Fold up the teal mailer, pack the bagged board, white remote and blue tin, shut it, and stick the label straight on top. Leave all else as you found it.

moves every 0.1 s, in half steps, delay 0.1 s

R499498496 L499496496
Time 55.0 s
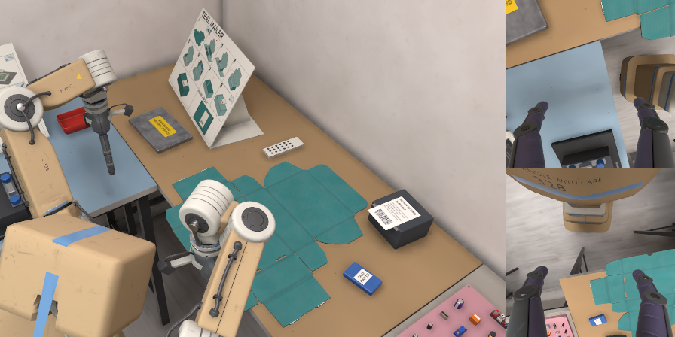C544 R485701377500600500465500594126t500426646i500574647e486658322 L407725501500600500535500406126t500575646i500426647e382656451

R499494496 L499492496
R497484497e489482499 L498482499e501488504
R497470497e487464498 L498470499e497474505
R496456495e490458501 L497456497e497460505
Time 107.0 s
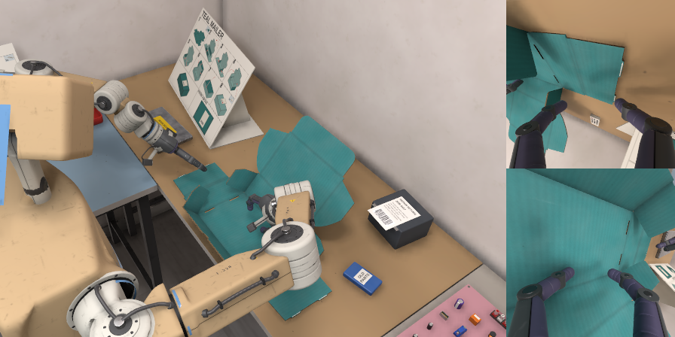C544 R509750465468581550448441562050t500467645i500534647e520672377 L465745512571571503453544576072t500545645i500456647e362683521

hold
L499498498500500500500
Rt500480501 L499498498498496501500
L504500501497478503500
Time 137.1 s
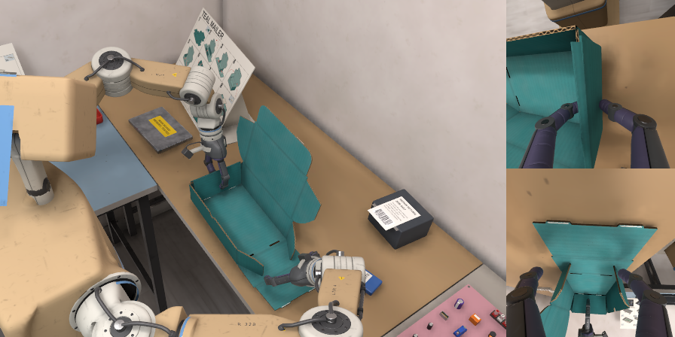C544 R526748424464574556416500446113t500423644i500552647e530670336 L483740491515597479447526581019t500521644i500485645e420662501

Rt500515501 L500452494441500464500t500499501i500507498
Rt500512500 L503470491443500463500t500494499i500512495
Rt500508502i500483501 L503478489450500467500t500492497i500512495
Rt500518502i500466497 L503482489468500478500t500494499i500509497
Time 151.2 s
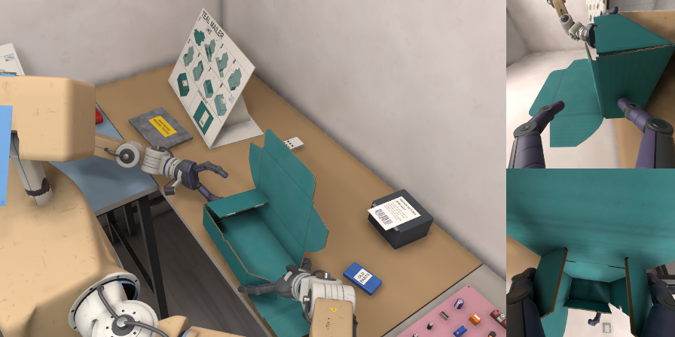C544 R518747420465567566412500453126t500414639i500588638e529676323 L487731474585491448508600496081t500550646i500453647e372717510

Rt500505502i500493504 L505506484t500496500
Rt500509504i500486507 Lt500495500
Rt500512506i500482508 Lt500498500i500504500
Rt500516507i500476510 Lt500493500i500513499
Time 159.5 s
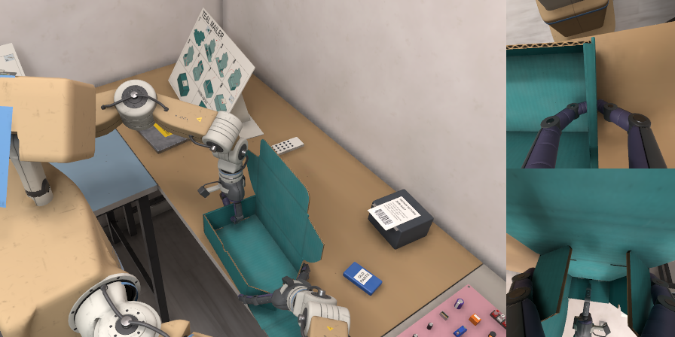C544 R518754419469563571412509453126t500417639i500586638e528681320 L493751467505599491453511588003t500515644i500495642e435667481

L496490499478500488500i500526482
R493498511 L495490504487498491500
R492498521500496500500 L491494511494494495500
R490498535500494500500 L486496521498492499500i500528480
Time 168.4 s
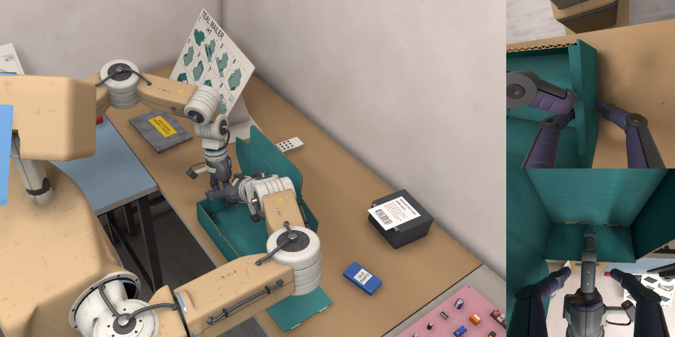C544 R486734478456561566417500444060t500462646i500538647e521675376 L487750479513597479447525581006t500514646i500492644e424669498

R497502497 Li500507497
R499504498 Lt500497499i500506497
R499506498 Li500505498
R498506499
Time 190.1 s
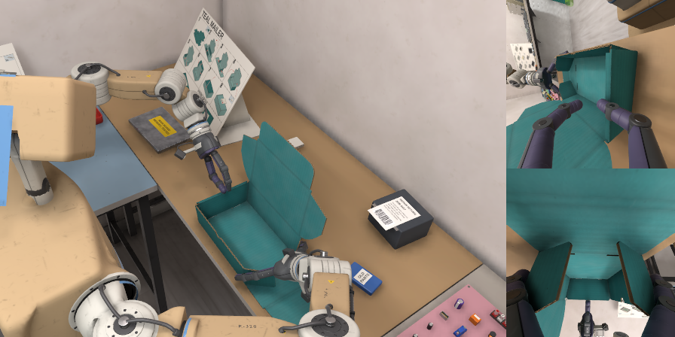C544 R516750432459567562416500445126t500407633i500592635e531677338 L487732477543561434467579552021t500518645i500480647e400681516

L498502499t500507502
R494494502t500505503i500493503
Rt500505503i500493504 Lt500507502
Rt500506503i500492504
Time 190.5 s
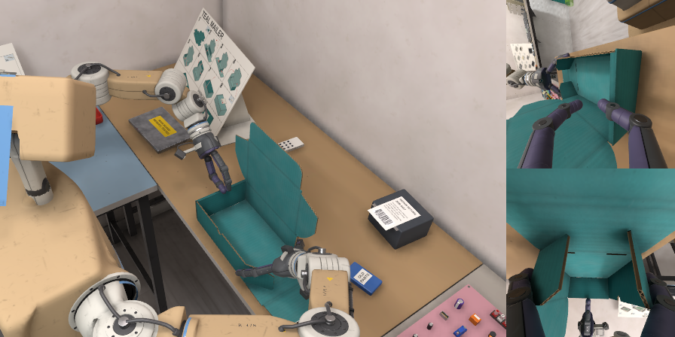C544 R515749433459567562416500445126t500412638i500584639e531677339 L487732477543561434467579552022t500519646i500480647e400680516

Rt500506503i500491504
Rt500507504i500489505 Lt500507502
Rt500507504i500488505 L497506497t500508501
Rt500508504i500487505 L497510497
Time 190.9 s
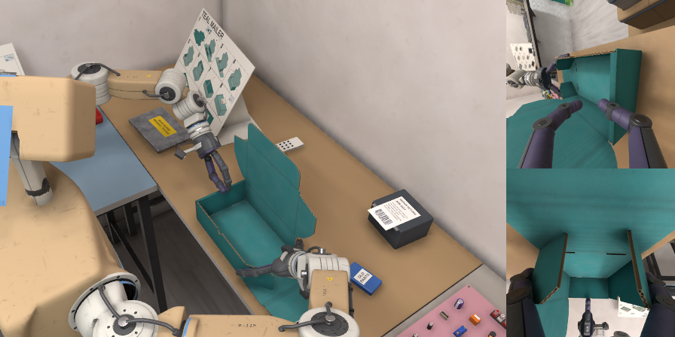C544 R515749433459567562416500445126t500414638i500583640e531677339 L487732477543561434467579552022t500519646i500480647e400680516

Rt500509504i500486506 L498516499
Rt500510505i500485507 L498520499
Rt500511505i500484507 L498520499t500511504
Ri500482507 Lt500514505
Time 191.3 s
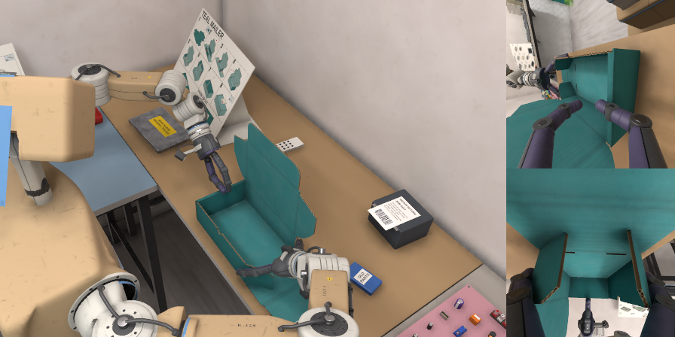C544 R515749433459567562416500445126t500414638i500583640e531677339 L487734477543561434467579552018t500515643i500480647e401681515

L499514496t500517506
Rt500510505i500484507 Lt500519506
Ri500484506 Lt500521506
Lt500522506
Rt500509504i500485506 Lt500523506
Lt500525506
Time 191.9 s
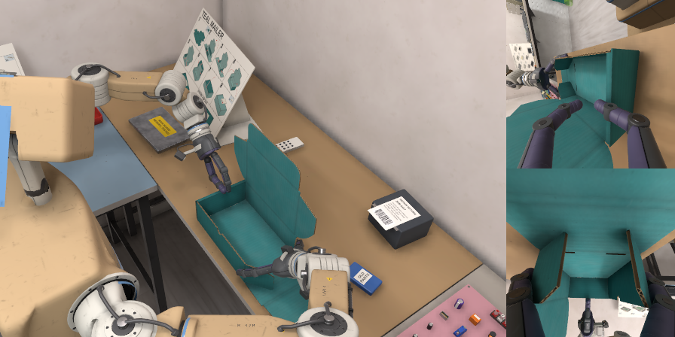C544 R515749433459567562416500445126t500414638i500583640e531677339 L487734478543562434467579552017t500514644i500480647e401681515

Lt500526506
Rt500511506i500483507 Lt500527505
Ri500482507 Lt500528505
Rt500512506 Lt500528505
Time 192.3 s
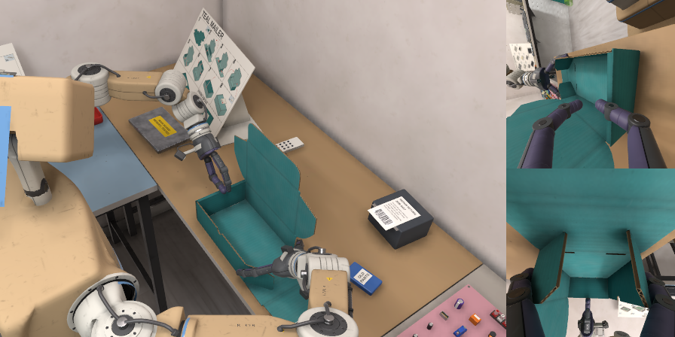C544 R515749433459567562416500445126t500414639i500583640e531677339 L487734477543562434467579552019t500516645i500480647e401681515

Rt500511505 Lt500529505
Rt500509504i500484506 Lt500529504
Ri500485506 Lt500530504
Lt500530504
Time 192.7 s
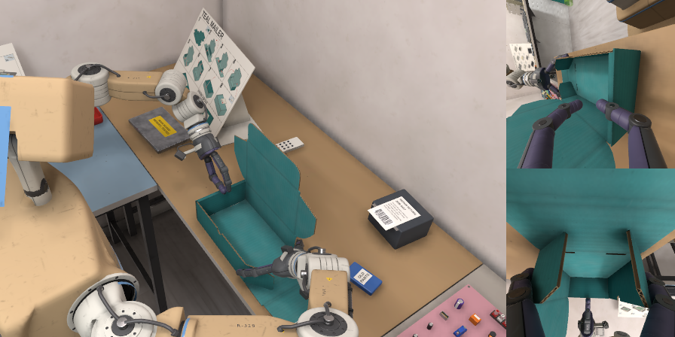C544 R515749433459567562416500445126t500414638i500583640e531677339 L487733477543562434467579552020t500517645i500480647e401681515

Rt500510505i500484506 Lt500530504
Rt500511506i500483507
hold
hold
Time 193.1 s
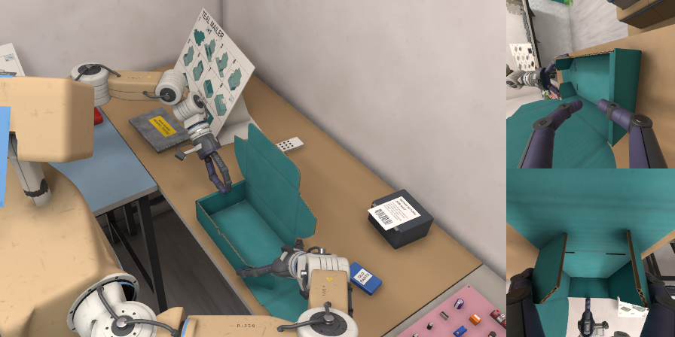C544 R515749433459567562416500445126t500414638i500583640e531677339 L487733477543562434467579552021t500518645i500480647e401681515

Rt500509504i500484506
Rt500507503i500488505 Lt500530504
Rt500502501i500496502 L496514499
Rt500499500i500501500 L496508499
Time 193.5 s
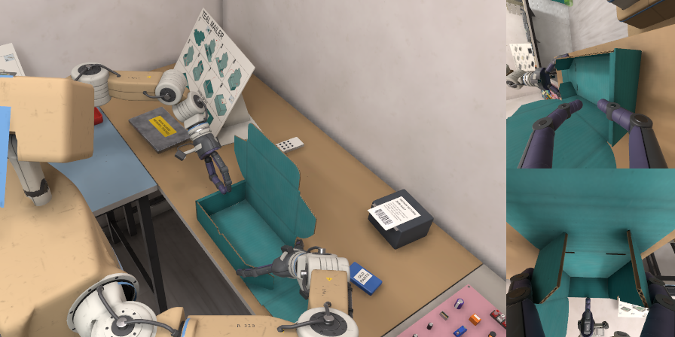C544 R515749433459567562416500445126t500414638i500583640e531677339 L487733477543562434467579552022t500518645i500480647e401681515

Rt500497498i500503498 L496498499
R498498499t500497497i500503497 L496490499t500531502i500495500
R505498488498500499500i500502498 L498486499t500528500
R515498474 L498486494503498503500t500523500e506482498
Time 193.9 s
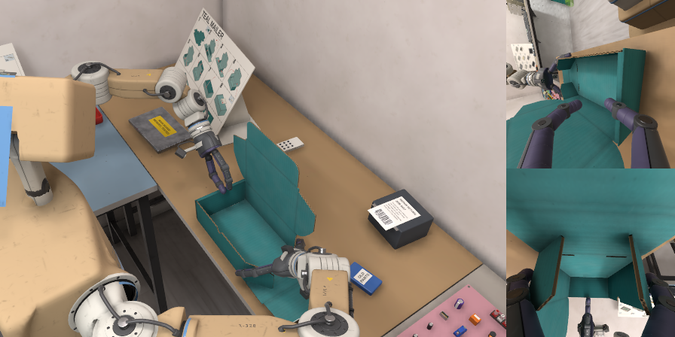C544 R516749433459567562416500445126t500410636i500586638e531677339 L488730476543562434467579552038t500532648i500478647e401680515

R527496458497500497500 L513494473521498514500t500515499
R537496443497500497500 L528502449539496526500t500507500
R541496435495500497500t500499500i500502500 L539508436547494530500t500499500
R540496438494500495500t500501502i500500502 L539510436544494526500t500490500
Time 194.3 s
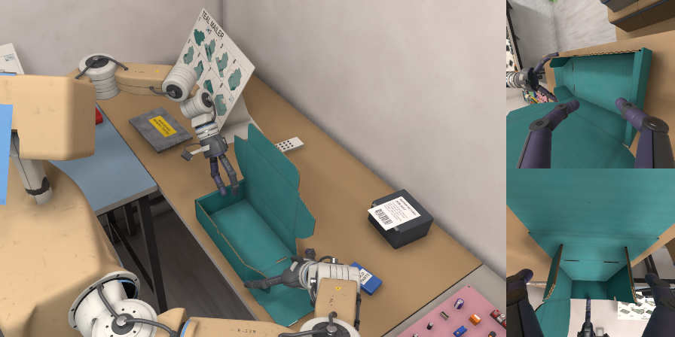C544 R522749424460569561416500445126t500410635i500587637e530675333 L492730470536577448456563564055t500547648i500475647e408672511

R529496451494498495500t500509507i500491507 L528526449530496516500t500482499
R518498469495498497500t500511508i500488508 L519544465t500483499
R507496488495500497500t500512508i500486508 L512560478t500489499
R503494495495500497500t500510505i500487504 L509566481
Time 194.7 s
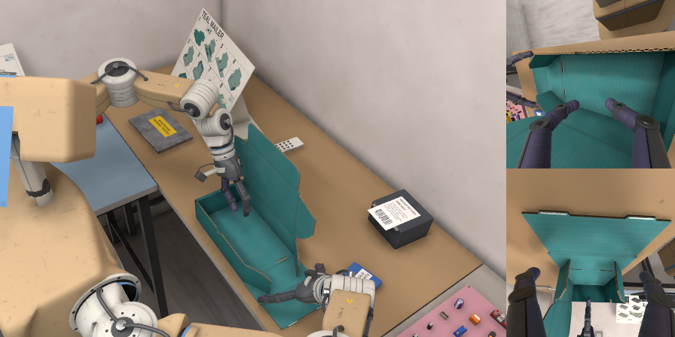C544 R528749415462572558417500445126t500420643i500578644e530673327 L498740461528588462449547572035t500527647i500475647e425670497

R502492493495500497500t500509503i500488502 L505550484
R502492493t500508501i500487500 L501526491
R499492496498500499500t500505500i500488500
R498494499t500505500i500489500
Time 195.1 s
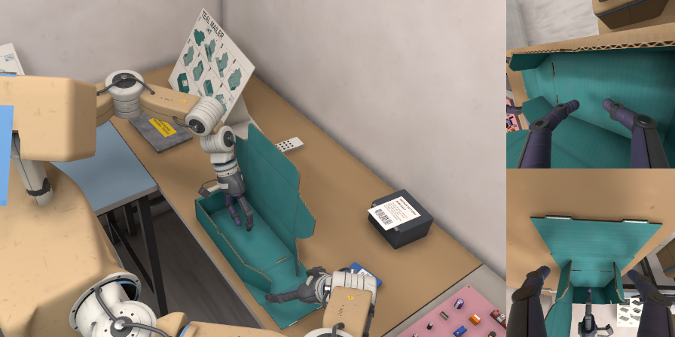C544 R529748413463574556416500445114t500431646i500561646e529671327 L500747458528588462449547572034t500526646i500475647e426674496

R498496499499500498500t500510500i500494500 L496498501
Rt500510500i500496500
Rt500509500
Rt500501501i500489501
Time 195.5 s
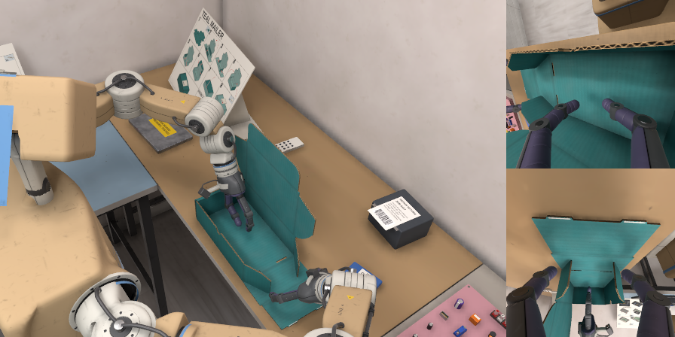C544 R529748413463574556416500445096t500442646i500555646e529671327 L500747458529588462449547572034t500526646i500475647e426674496

Rt500498500i500499500
Rt500502500i500502500
Rt500504499
hold
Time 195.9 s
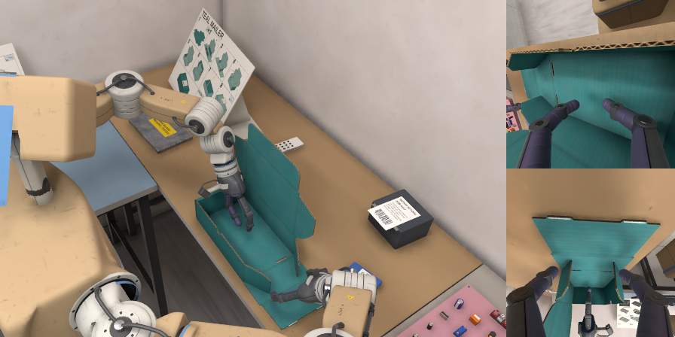C544 R529748413463574556416500445093t500444646i500553647e529671327 L500747458529588462449547572034t500526646i500475647e426674496

L494496500
hold
hold
hold
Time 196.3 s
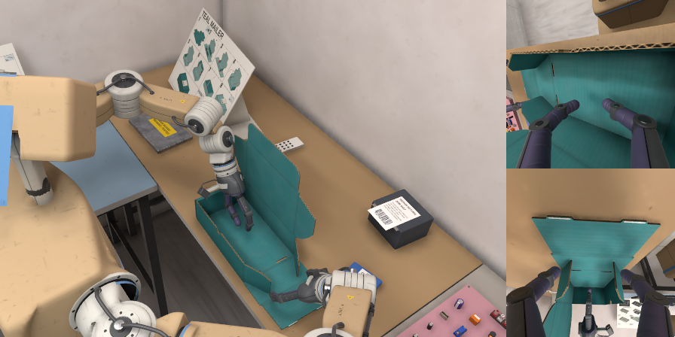C544 R529748413463574556416500445092t500446646i500554647e529671327 L499747459529588462449547572034t500526646i500475647e426674496

R491496505 L498506499500502500500
R487496512 L499516496
R481498518502500501500 L496524499
R478498523503502503500 L495524504
R475498528503502503500 L494518506
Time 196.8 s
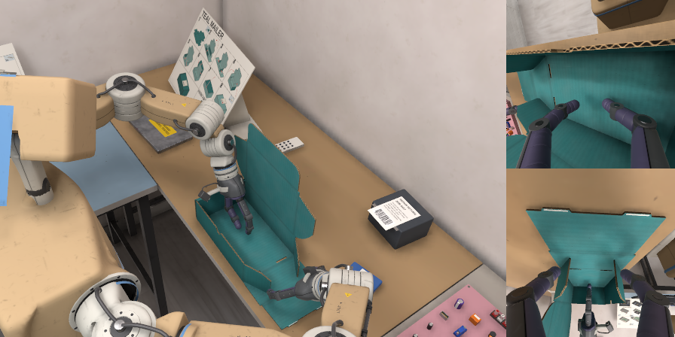C544 R527748415463574556416500445092t500446646i500554647e530672328 L499751458528588462450547573034t500526646i500475647e427676496

R476498530505500503500e503504522 L495516504
R476498532 L496514501
R477498534502500501500 Lt500508503
R475498535502500501500 Lt500510503
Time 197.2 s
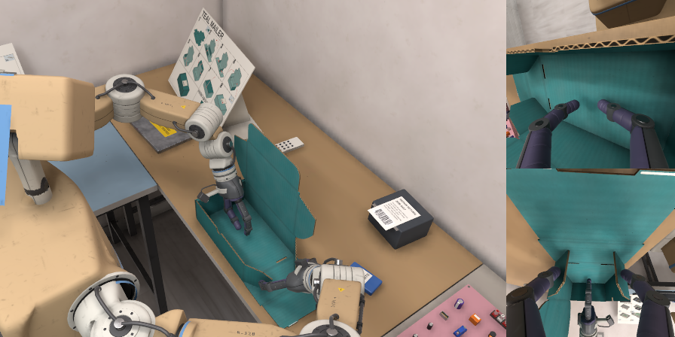C544 R523748422462572558416500445093t500445646i500555647e530673332 L499752459528588463450547573026t500518644i500475647e426677496

R476498537 Lt500512504
R476496537i500499500 Lt500513504
R472496540 Lt500514505
R466496546502500501500 Lt500515505
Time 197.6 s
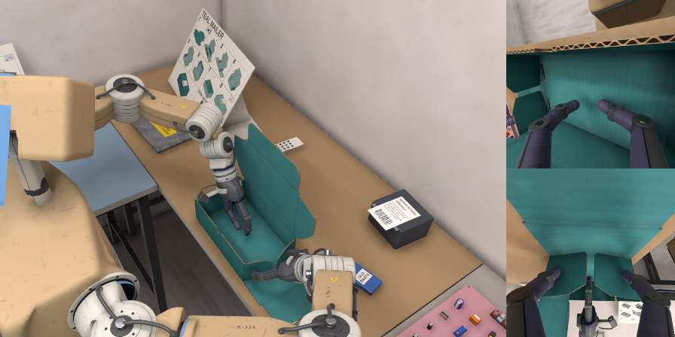C544 R519748428461571559416500445093t500446646i500555646e530674337 L499752459528588463450547573027t500519644i500475647e426677496

R463496551505500503500t500500501 Lt500516505
R465498550505500503500 Lt500517505
R470498545505500503500t500498500 Lt500518505
R478498530505502503500i500502500 Lt500519505
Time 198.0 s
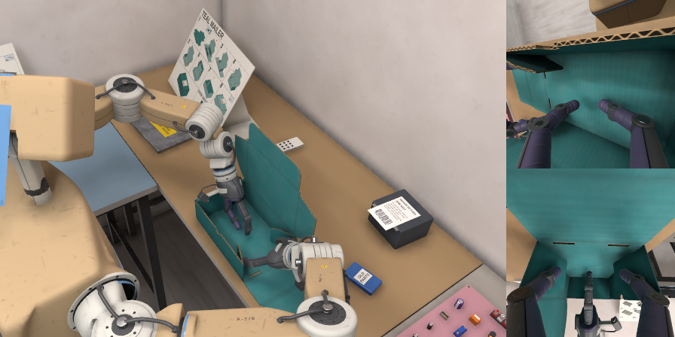C544 R511748439460569561416500445090t500446647i500552647e530677346 L499752459528588462450547573028t500520645i500475647e427677496

R488498514 Lt500520504
Ri500502500 Lt500521504
R498496501i500503500 Lt500521504
R503496491t500499500 Lt500522504
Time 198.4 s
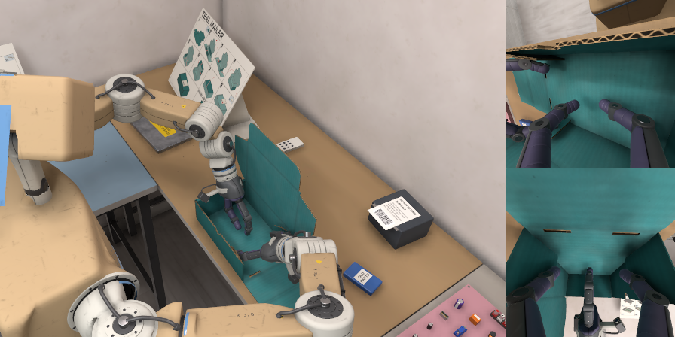C544 R509748442460567562416500446091t500445646i500553647e530678347 L499752459528588462450547573029t500521645i500475647e427677496

R513496479 Lt500522504
R526496456 Lt500523504
R540496438e501488449
R546494425i500502499e499484442
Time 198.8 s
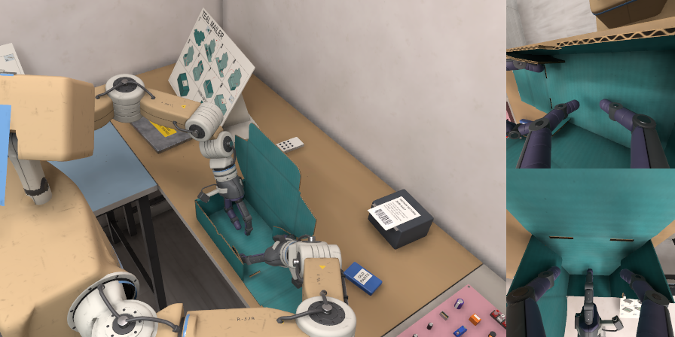C544 R512748438460567562416500446092t500445646i500554647e530677342 L499752459528588462450547573030t500522645i500475647e427677496

R546492423501500502500t500505500i500496500
R544490430498510507500i500490500 Lt500523504
R538490438492524515500i500495500
R530484447485548527500t500502500i500495500
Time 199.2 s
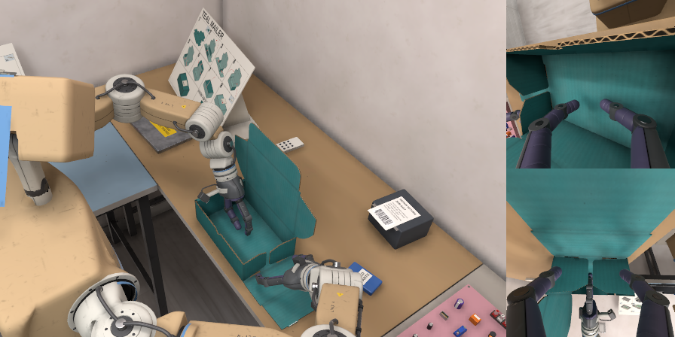C544 R524746421461566564413496451083t500449646i500549647e529675326 L499752459528588462450547573030t500522645i500475647e427677496

R527480450481568539500i500496500
R523482453480576544500t500502500 Lt500523504
R519488461481576539500t500503500
R513494467480574529500t500504500
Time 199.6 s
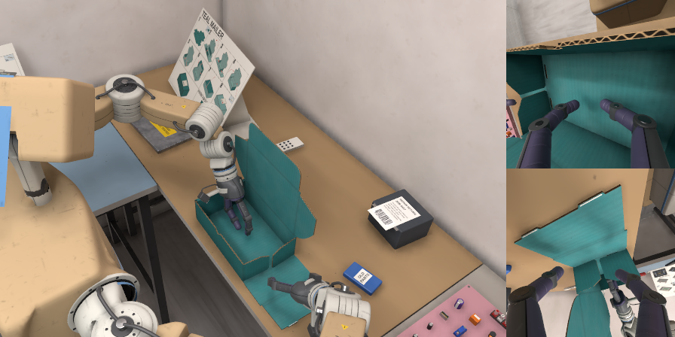C544 R530743410476567571405468498077t500451646i500545647e525676310 L499752459528588462450547573031t500523645i500475647e427677496

R506496471481572520500t500504500i500493500e484490463 Lt500523504
R502498479480570517500t500514499i500477497
R500500487480570517500t500502500i500496500
R501500496482568516500t500497500i500508500
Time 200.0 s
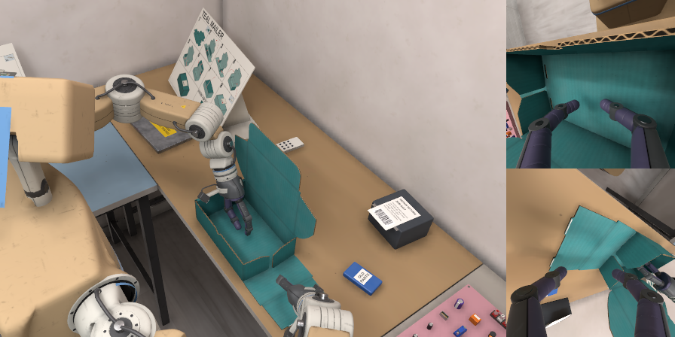C544 R532743405498573568421458544062t500458646i500536646e522675306 L499752459528588462450547573031t500522645i500475647e427677496

R503500503483564513500
R507502508485554511500
R509502510488546510500
R507500508492532507500 Lt500524504
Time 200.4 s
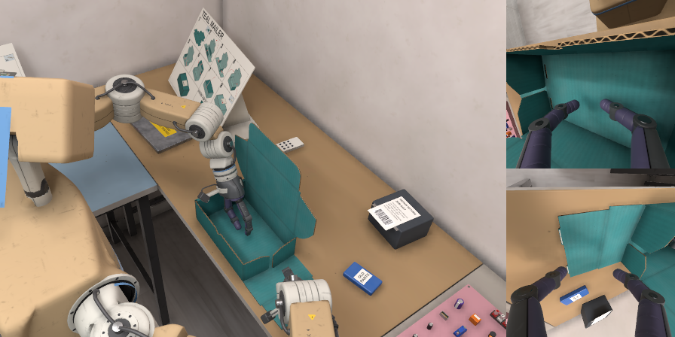C544 R534744404518582555453458578071t500455646i500543646e526672314 L499752459528588462450547573030t500522645i500475647e427677496

R504500505495518504500
hold
hold
hold
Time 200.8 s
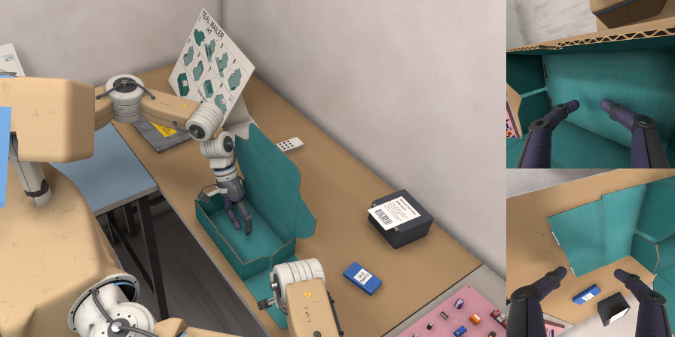C544 R535745405524584548467460586072t500455646i500544646e528670321 L499752459528588462450547573031t500523645i500475647e427677496

R498508499
R498518499 L496514499
R498522499 L496512499
R496520501
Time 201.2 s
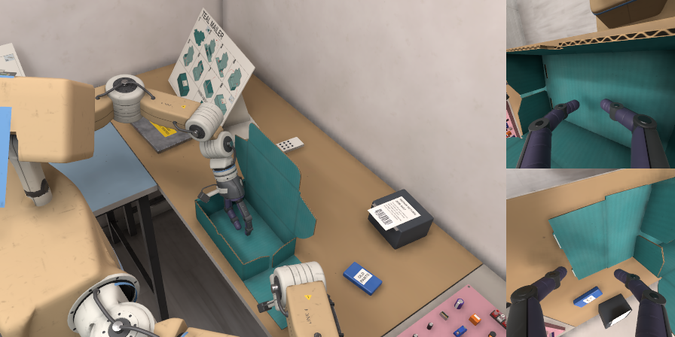C544 R535748405524584548467460586072t500455646i500544646e528672321 L499751459528588462450547573032t500524645i500475647e427677495

R495512504
R492504509
R490500514 Lt500522503
R488500514 Lt500521503
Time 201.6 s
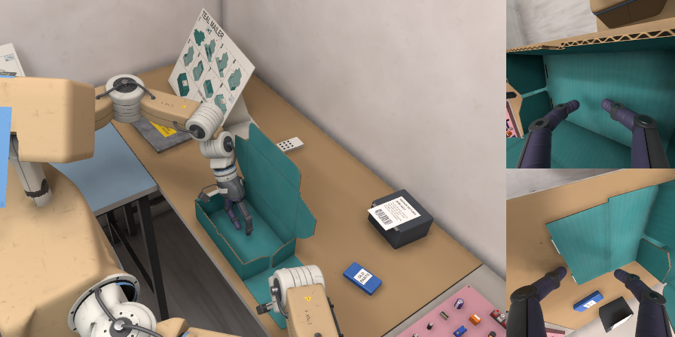C544 R535750406524584548467460586073t500455646i500544646e528673322 L499751458528588462450547573032t500524645i500475647e427677496

R492498509506500505500
R496496501514502510500
R501490491532502522500e475520418 Lt500520504
R506486486548500533500
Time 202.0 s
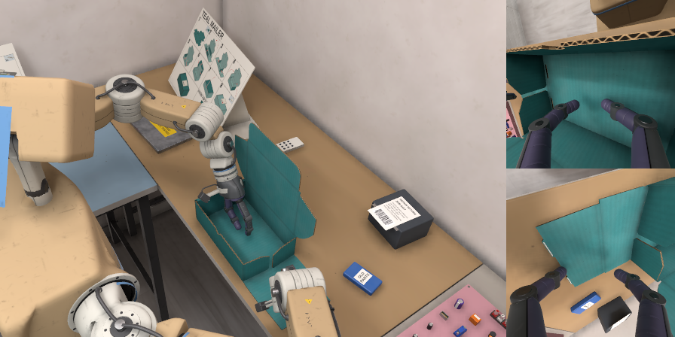C544 R534750408520582553470454583072t500455646i500544646e528674321 L499751458528588462450547573032t500524645i500475647e427677495

R513484479560500538500
R512486478567500540500 Lt500519503
R512488478564500537500
R511490480557500531500 Lt500518503
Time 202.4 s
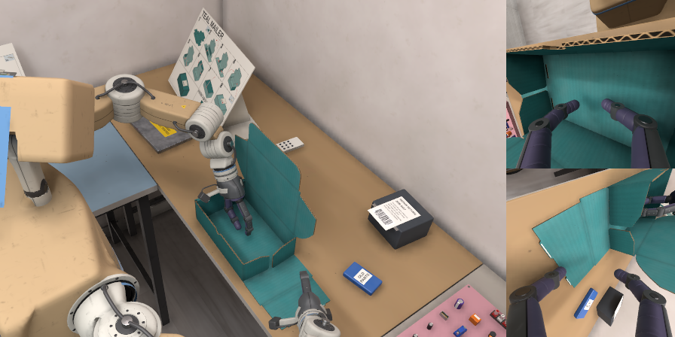C544 R536746404501557582489419557074t500454646i500544646e519680300 L499751458528588463450547573033t500525645i500475647e427677495

R504486486548500519500
R498482488538500507500 Lt500518503
R495476491534500502500t500504500
R493472496532500501500 Lt500517504
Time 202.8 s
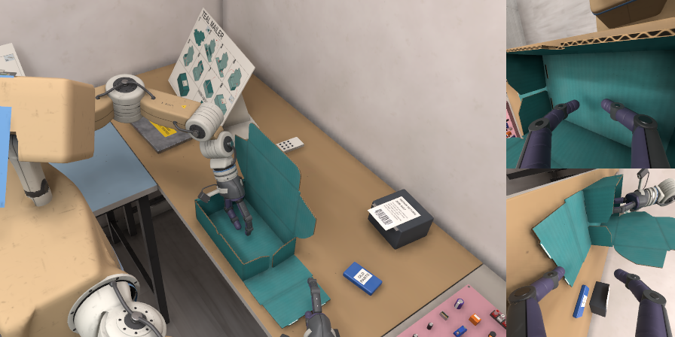C544 R538743400496531595499405531075t500452646i500544646e516685296 L499751459528588463450547573032t500524645i500475647e427677496

R491468499530500501500t500505500
R490466501528498502500t500504501
R489466505525498501500t500503501 L496514499
R488470510521500500500t500496501i500506500 Lt500517503
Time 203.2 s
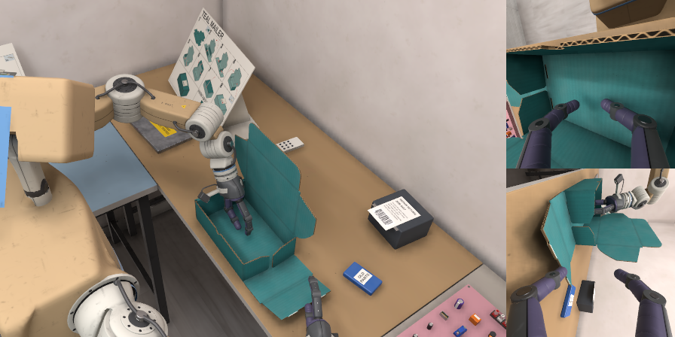C544 R537737399495513599499401513071t500456646i500544646e515687296 L499751459528588463450547573032t500524645i500475647e427677496

R486478515515500502500t500489500i500510500
R484484522t500486500
R478490532t500488500 Lt500516503
R472496540t500488499
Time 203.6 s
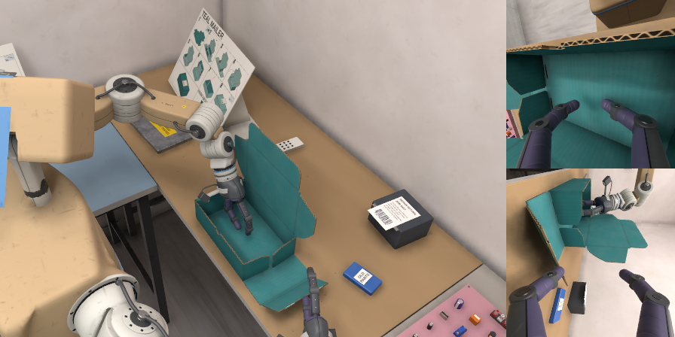C544 R535733402496505600499400505085t500452646i500553646e515689297 L499751459528588463450547573033t500525645i500475647e427677495

R468508545t500487499
R472512540t500495499e516520533 Lt500515504
R472514538t500499500e516518533
R474510537i500502500
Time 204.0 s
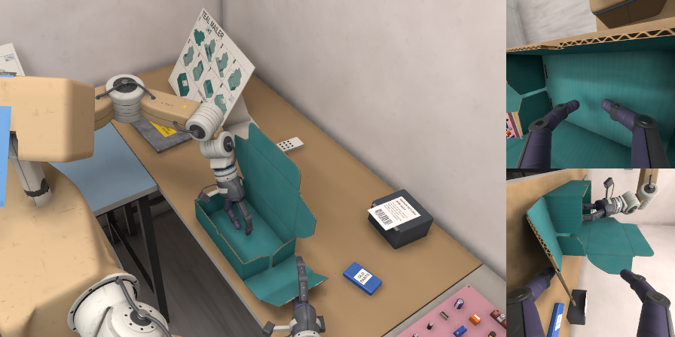C544 R529736411495505600500400505101t500437645i500554646e518693302 L499752459528588463450547573031t500523645i500475647e427677495

R475506535t500503500
R478498530t500504501
R482486524502500499500t500505501i500501500
R486474517504500499500t500506501
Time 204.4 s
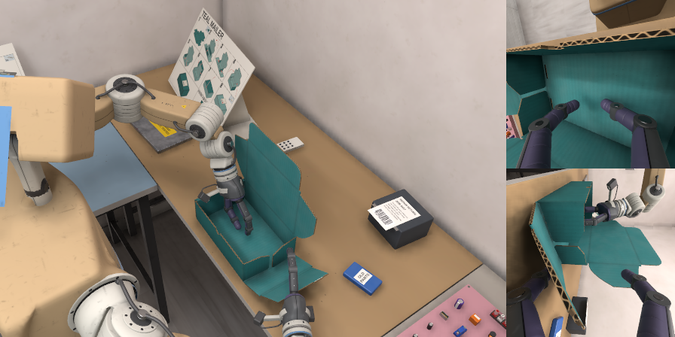C544 R525736417495504600500400504101t500438645i500555646e520695306 L499751459528588463450547573031t500523645i500475647e427677495

R488470514506500500500t500507501
R488472514509500501500t500507501 Lt500515504
R486476515513500502500t500507501
R485480513517500501500t500506501
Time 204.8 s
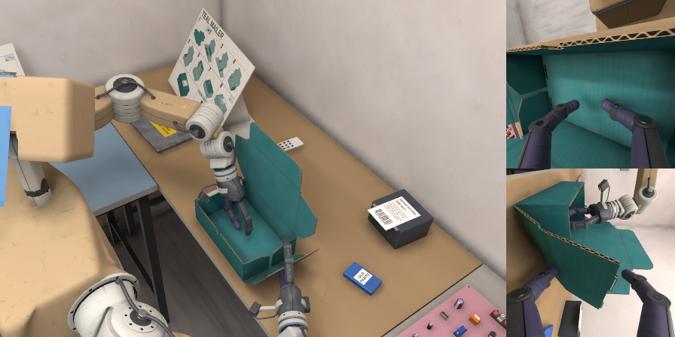C544 R523731420495499600500400499098t500441646i500556646e520695306 L499751459528588463450547573031t500523645i500475647e427677495

R482484516517500501500t500505501
R479486521517500501500t500505501
R481488520515500500500
R484492517513500500500t500507500i500494500
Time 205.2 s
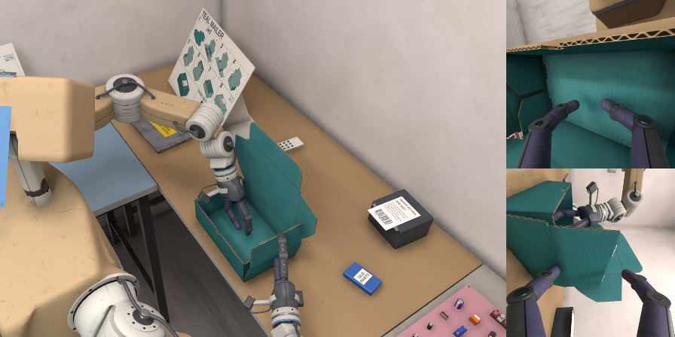C544 R520728423495487599500401487094t500445647i500556646e520701311 L499751459528589463450547573031t500523645i500475647e427677495

R489496512t500511499i500488500
R492500509500500500500i500488500
R495504506496502499500t500507500i500489500
R497506505494500500500t500505500i500495500
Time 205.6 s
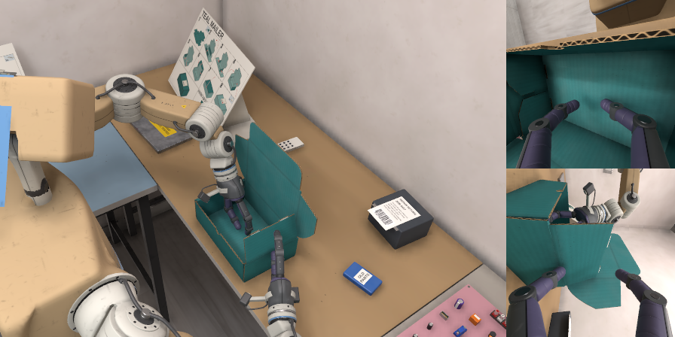C544 R518728425495485599500401485072t500455646i500543646e520703313 L499751459528589463450547573031t500523645i500475647e427677495

R497508505t500505500i500496500
R497510503496500499500t500501500i500488499
R497512503t500512499i500475496
R497514503496500501500t500498500i500502500e504502511
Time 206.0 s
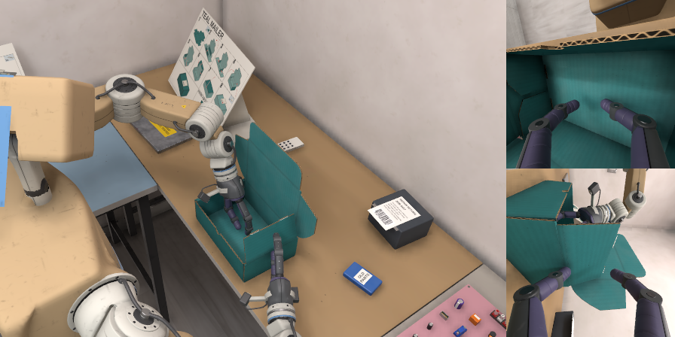C544 R518731426495488599500401488049t500465645i500530645e520703314 L499751459528588463450547573031t500523645i500475647e427677495

R497512503 Lt500515503
R497508503t500490501
R497506503498500499500t500492501
R499502502t500494501
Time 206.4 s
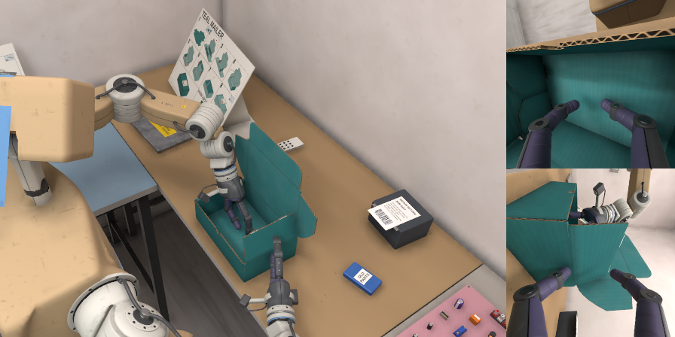C544 R518733426495489599501401489062t500461646i500539646e521703315 L499752459528589463450547573031t500523645i500475647e427677495

R498500501
hold
Rt500499500
hold
R497498503498500501500t500494500i500505501
R496498507488500495500
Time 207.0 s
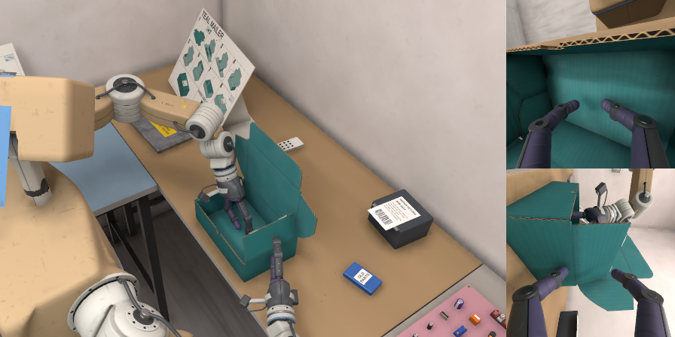C544 R518734426495490599500400490066t500457646i500540646e521703315 L499752459528588463450547573031t500523645i500475647e427677495

R493500512476500491500t500493500i500505500
R489500520464500486500
R488504522459498481500
R487504521461498481500
